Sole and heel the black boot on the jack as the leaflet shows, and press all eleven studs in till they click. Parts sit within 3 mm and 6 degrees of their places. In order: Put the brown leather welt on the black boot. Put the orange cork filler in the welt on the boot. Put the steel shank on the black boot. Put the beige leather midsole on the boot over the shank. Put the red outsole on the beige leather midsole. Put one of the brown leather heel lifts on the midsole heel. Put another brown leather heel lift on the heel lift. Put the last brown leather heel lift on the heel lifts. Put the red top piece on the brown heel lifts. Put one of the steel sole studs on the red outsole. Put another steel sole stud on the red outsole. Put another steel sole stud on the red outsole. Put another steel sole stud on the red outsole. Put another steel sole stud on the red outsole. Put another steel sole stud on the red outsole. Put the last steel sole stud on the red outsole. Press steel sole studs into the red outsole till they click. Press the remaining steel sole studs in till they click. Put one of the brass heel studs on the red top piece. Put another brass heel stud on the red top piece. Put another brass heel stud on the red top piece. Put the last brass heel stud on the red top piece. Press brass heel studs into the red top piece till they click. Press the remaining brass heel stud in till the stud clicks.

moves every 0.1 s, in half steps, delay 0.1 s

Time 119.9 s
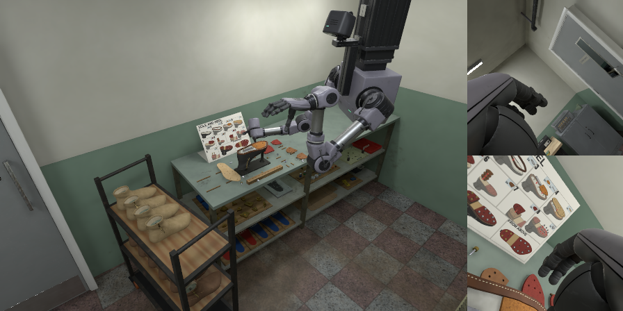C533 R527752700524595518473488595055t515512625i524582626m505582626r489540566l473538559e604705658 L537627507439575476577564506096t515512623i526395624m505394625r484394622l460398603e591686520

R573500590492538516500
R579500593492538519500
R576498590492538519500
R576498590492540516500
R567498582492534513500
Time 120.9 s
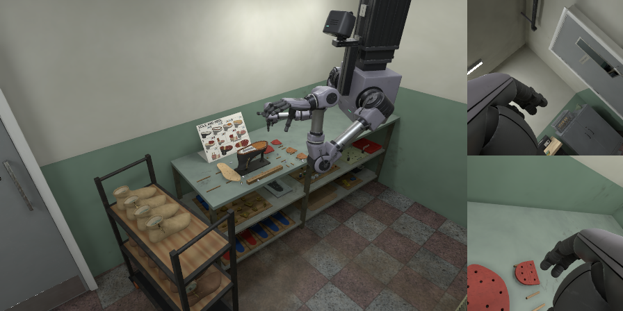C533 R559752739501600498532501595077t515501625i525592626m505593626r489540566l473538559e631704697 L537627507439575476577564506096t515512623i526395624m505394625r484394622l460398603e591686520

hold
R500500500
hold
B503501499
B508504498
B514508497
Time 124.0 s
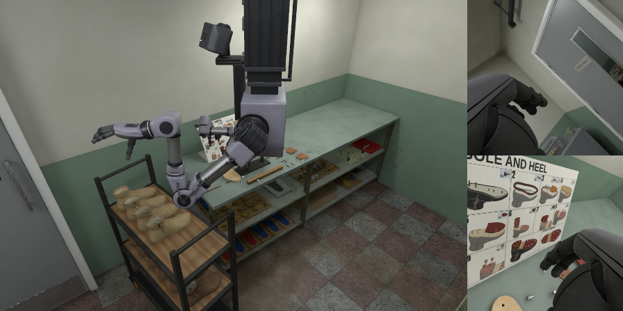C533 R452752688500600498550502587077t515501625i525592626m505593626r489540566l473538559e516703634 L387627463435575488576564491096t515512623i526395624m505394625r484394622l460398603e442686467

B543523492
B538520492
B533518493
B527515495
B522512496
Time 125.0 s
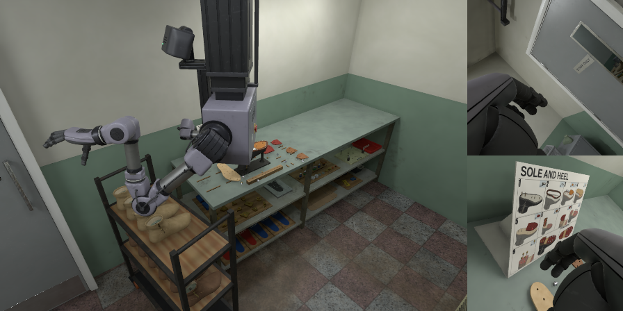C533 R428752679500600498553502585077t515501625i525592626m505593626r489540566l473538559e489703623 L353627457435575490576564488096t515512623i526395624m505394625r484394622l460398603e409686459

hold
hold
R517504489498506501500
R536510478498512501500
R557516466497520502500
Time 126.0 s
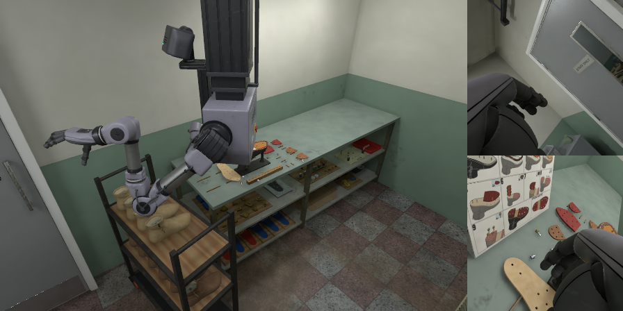C533 R448757667495600495572507569077t515501625i525592626m505593626r489540566l473538559e510700625 L353627457435575490576564488096t515512623i526395624m505394625r484394622l460398603e409686459

R579520452494528505500
R564516462495524504500
R543510474497516502500
R528506484496510501500
R514504492
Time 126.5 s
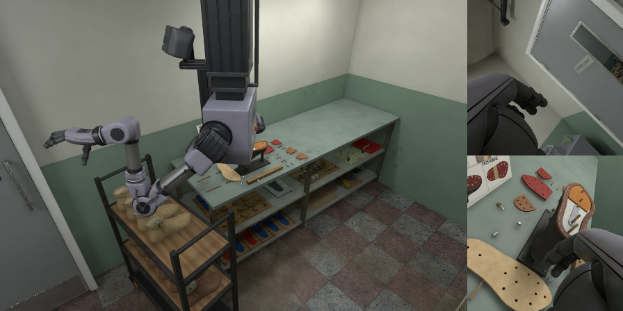C533 R466761656489599494585512551077t515501625i525592626m505593626r489540566l473538559e527691629 L353627457435575490576564488096t515512623i526395624m505394625r484394622l460398603e409686459

hold
R500500500500500500500
R500500500
hold
R498502501
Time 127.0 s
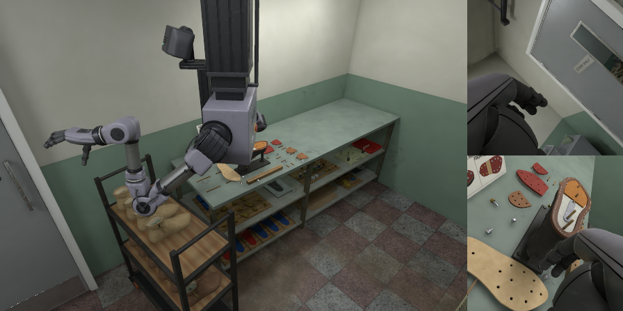C533 R467762655489599493586513549077t515501625i525592626m505593626r489540566l473538559e528689630 L353627457435575490576564488096t515512623i526395624m505394625r484394622l460398603e409686459

R498512514
R498526527501502502500
R499540538500504503500
R500548546500504503500
R503556553501504502500
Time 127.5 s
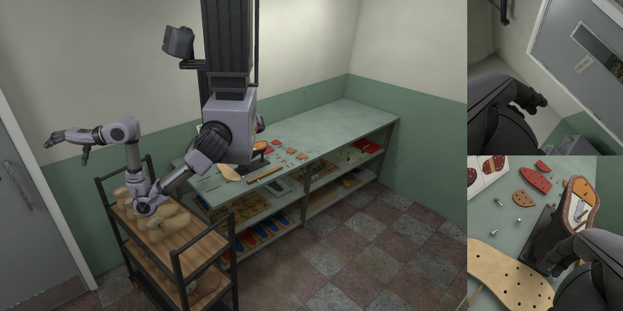C533 R467768661488599493587514548077t515501625i525592626m505593626r489540566l473538559e526691629 L353627457435575490576564488096t515512623i526395624m505394625r484394622l460398603e409686459

R505564556
R510574560501502502500
R516580561
R522578551500498500500
R523570540
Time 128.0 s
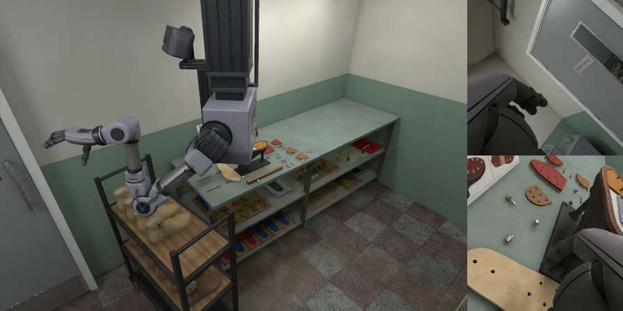C533 R470788677487599492587515546077t515501625i525592626m505593626r489540566l473538559e513700624 L353627457435575490576564488096t515512623i526395624m505394625r484394622l460398603e409686459

R522562529499498498500
R519556518500498497500
R512546509
R507538502502498499500
R503524500
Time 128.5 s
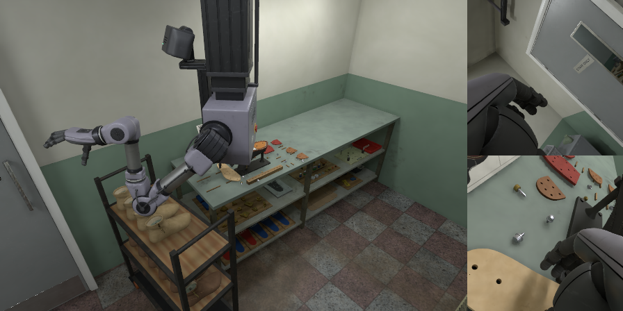C533 R474801682489599491587514548077t515501625i525592626m505593626r489540566l473538559e503704621 L353627457435575490576564488096t515512623i526395624m505394625r484394622l460398603e409686459

R500516500
hold
hold
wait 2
R500502500
R500506500
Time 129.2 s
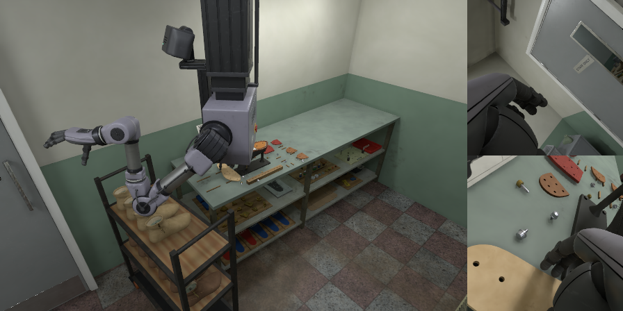C533 R474803682489599491586514548077t515501625i525592626m505593626r489540566l473538559e500705620 L353627457435575490576564488096t515512623i526395624m505394625r484394622l460398603e409686459

R500508500502500499500
R500510500
R500510500
hold
R500498500t500502500m500499500
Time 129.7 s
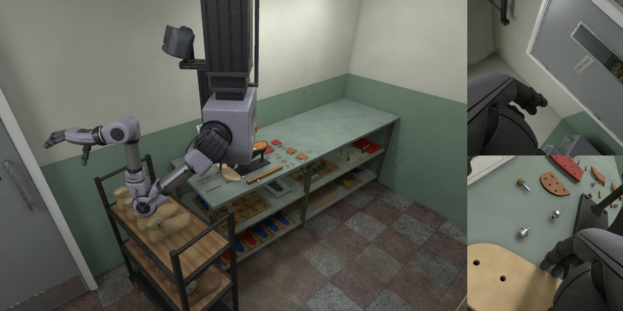C533 R474805682489599492587513548077t515501625i525592626m505593625r489540566l473538559e497706619 L353627457435575490576564488096t515512623i526395624m505394625r484394622l460398603e409686459

Rt501507500i500497500m500496500r500500498l500500498
Rt501511500i500495500m500494499r500500497
Rt500510500i500495500l500500497
Rt500509500i500495500m500493500r500500497
Rr500500497l500500498
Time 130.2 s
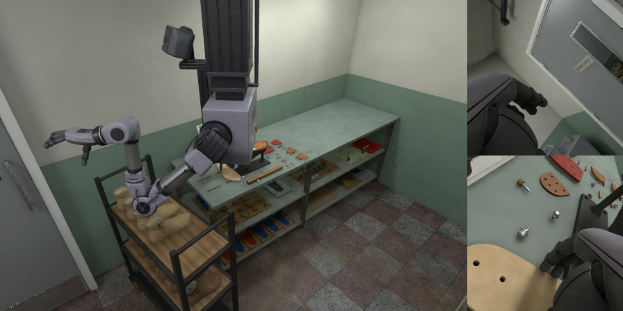C533 R474805682489599492587513548069t515506625i524588626m505592625r489540563l473538557e497706619 L353627457435575490576564488096t515512623i526395624m505394625r484394622l460398603e409686459

R502502499t500504500i500499500m500495500l500500498
Rt500502500i500502500m500496500r500500497l500500498
Rt500501500m500497500r500501498l500501498
R499504498t500499500i500503500r500501500l500501499
Rm500498500r500501502l500501501
Rt500499500i500502500r500500503l500500502
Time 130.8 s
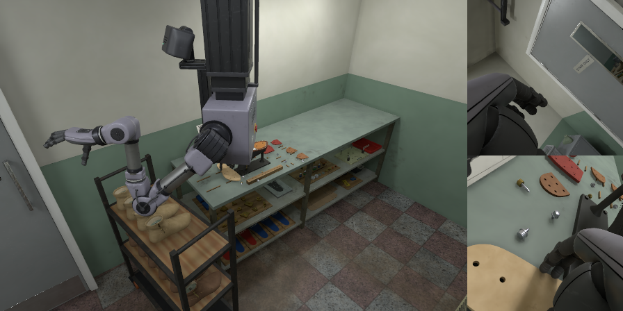C533 R474805682490599492587513548069t515505625i524588626m505591625r488541559l473539554e497706619 L353627457435575490576564488096t515512623i526395624m505394625r484394622l460398603e409686459

Rt500499500i500502500m500499500r500499503l500500503
Rt500498500l500499502
Rr500500502l500499502
R499504498500500500500t500504500i500498500m500497500
R498504497502500499500t501514500i500493500m500492500r500500499l500500499
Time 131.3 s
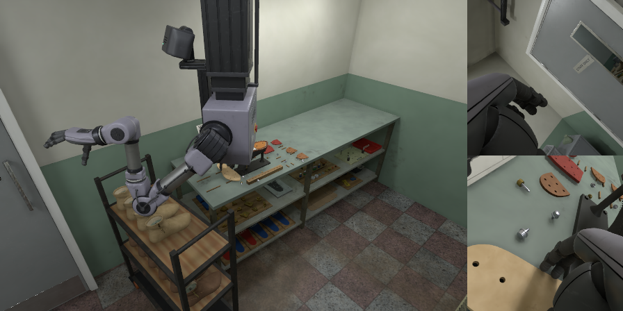C533 R474805682490599492587513548071t515504625i524590626m505590625r489541563l473538557e497706619 L353628457435575490576564488096t515512623i526395624m505394625r484394622l460398603e409686459

R498504497500500497500t501524498i499488500m500488499r500500497l500500498
Rt501527498i499488500m500486499
Rm500485498r500500497l500500498
Rr500501497l500500498
Rl500501498
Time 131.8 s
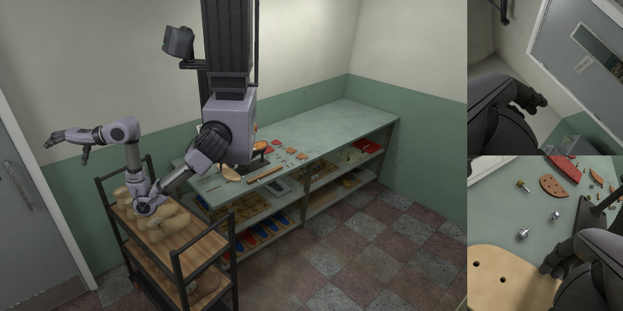C533 R474805682491599493587511548067t514506625i524585626m505591625r489541560l473538555e496706619 L353627457435575490576564488096t515512623i526395624m505394625r484394622l460398603e409686459

Rr500501498l500501498
R500504497
Rr500501498l500501498
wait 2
R500508497
R500512497
hold
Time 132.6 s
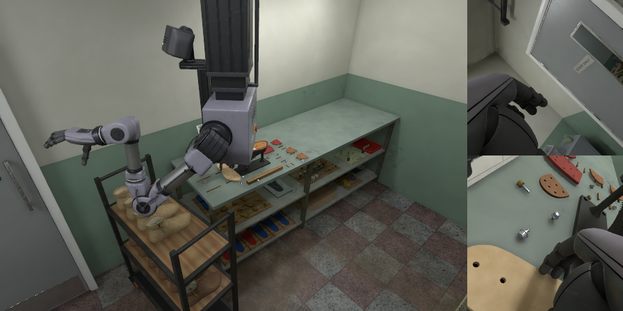C533 R474805682491599493587511548067t514505625i524584626m505590625r488543556l472539551e495706619 L353627457435575490576564488096t515512623i526395624m505394625r484394622l460398603e409686459

hold
R501506494
R501502494
R501502494
hold
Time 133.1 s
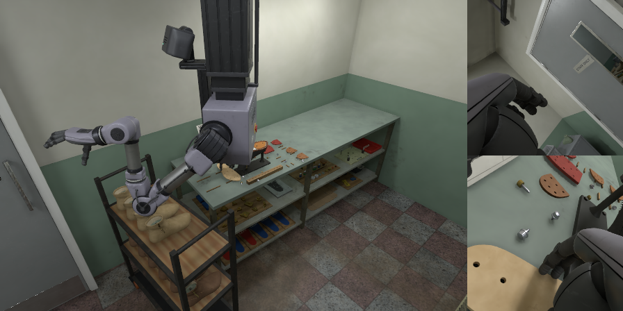C533 R474805682491599493587511548067t514506625i524584626m505591625r488543556l472539551e496706619 L353628457435575490576564488096t515512623i526395624m505394625r484394622l460398603e409686459

hold
R500496497
R499490498
R496482501500498500500
R492476503500496500500
R487470502500492500500
